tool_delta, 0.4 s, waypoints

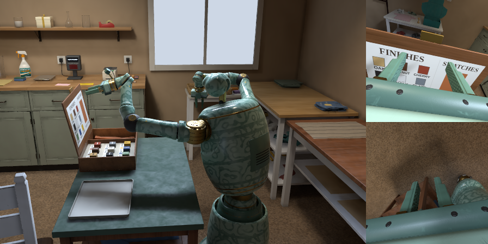R 121 664 2218, 4 99 17, 96 1 -26, 30. L -513 447 1768, -96 24 -10, -11 1 99, 78. Base. Camera 834, 0 33 94, 100 -1 0

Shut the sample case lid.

R500500500 L529508535500508500500 B500500500
